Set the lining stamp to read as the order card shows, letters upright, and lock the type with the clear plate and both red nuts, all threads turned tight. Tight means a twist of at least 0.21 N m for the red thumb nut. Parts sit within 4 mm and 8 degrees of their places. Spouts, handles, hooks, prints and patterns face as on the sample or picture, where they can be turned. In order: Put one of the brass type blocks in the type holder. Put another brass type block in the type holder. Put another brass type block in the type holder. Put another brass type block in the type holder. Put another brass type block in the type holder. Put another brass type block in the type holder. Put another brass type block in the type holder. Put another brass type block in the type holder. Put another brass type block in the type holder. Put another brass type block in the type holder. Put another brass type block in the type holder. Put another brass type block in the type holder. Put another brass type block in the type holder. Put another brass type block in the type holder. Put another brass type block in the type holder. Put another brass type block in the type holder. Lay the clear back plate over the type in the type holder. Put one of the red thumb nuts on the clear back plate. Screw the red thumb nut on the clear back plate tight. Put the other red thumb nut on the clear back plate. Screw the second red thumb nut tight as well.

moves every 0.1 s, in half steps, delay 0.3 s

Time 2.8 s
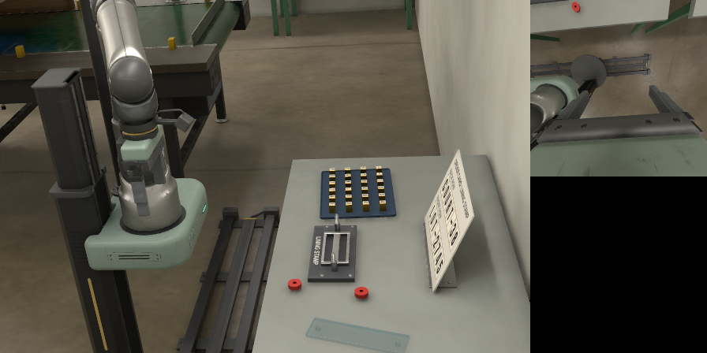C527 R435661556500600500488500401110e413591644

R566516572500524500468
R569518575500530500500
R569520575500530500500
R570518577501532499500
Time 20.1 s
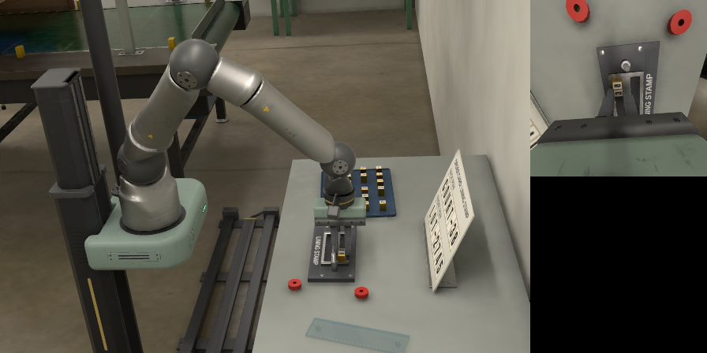C527 R524733608499600499401500513015e456615608

R500502500500500500505
R500500500500500500500
hold
R500492500
R500480500
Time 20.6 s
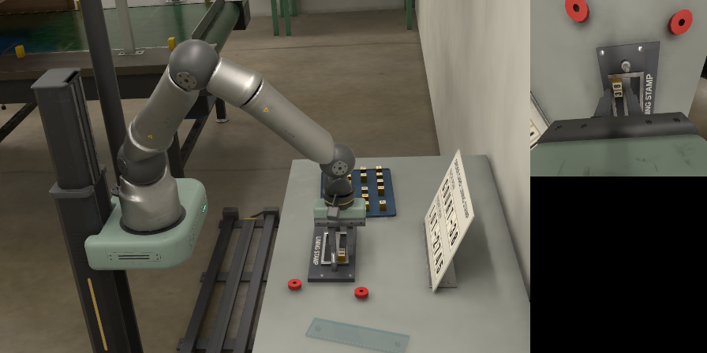C527 R524734607500600500401500513023e456615607

R504472513
R513474534
R522482561500498500510e512496522
R530488584e523502527
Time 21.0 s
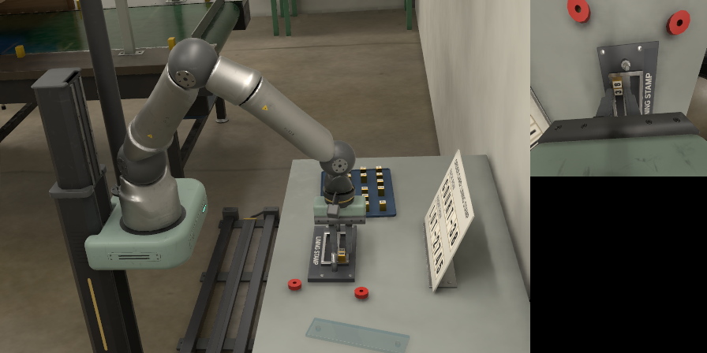C527 R524732608500600500401500513020e455614608

R534494597e534504536
R536498601500498500500e540506539
R537500600e541510538
R537500600500498500500e543514539
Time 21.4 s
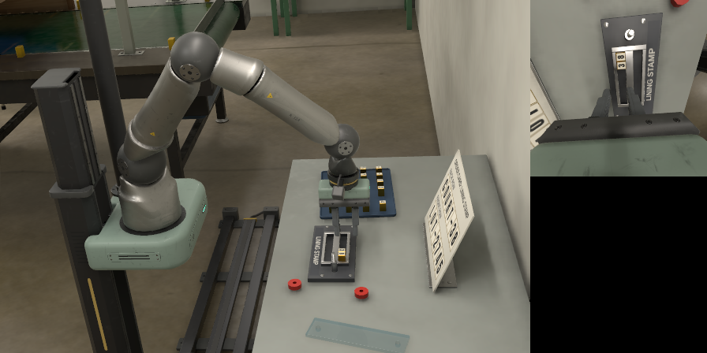C527 R529727620500600500401500512030e457613613

R534500600e541516541
R536500599
R537500600500498500500
R536502601
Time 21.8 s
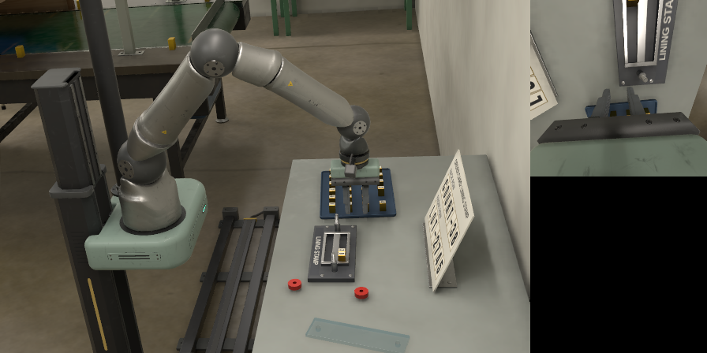C527 R537727643500600500401500511030e467615622

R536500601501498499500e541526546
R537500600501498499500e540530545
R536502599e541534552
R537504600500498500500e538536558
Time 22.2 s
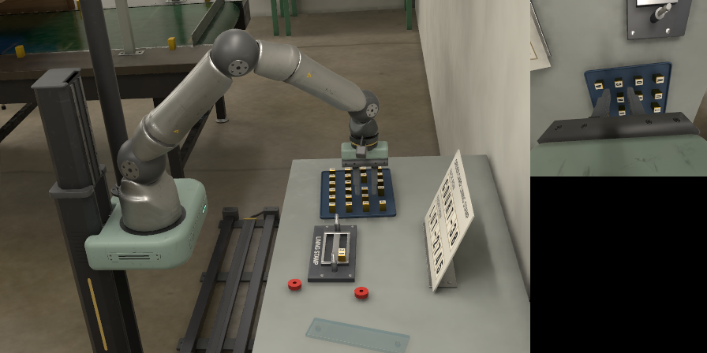C527 R545727666499600499400499510030e476620633

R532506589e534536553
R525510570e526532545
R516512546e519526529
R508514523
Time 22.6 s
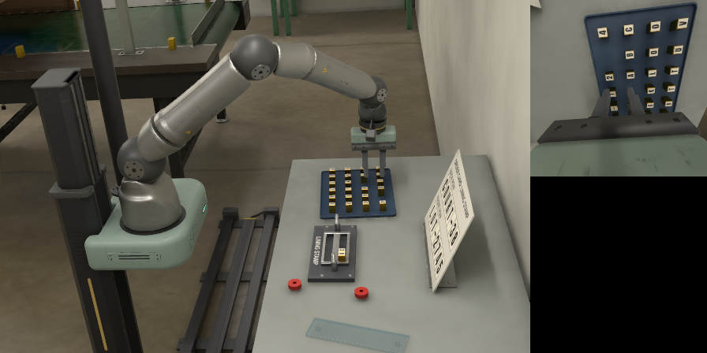C527 R553727688499600500400499508030e485627645

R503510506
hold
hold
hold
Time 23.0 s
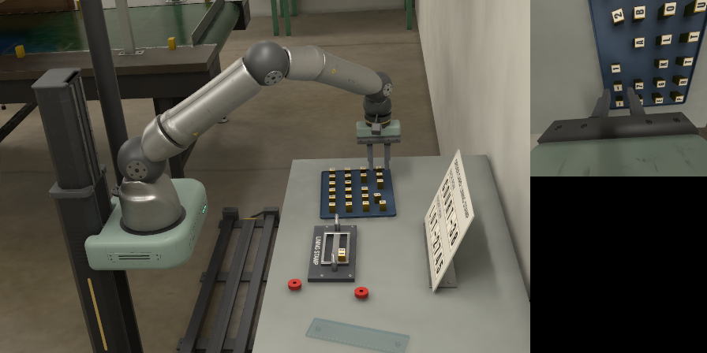C527 R557729699499600500400499508030e490633652

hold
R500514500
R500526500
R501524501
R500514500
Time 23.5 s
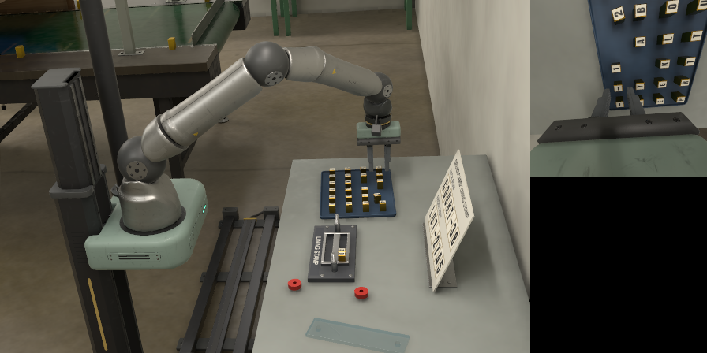C527 R557730699500600500400500508030e490633652

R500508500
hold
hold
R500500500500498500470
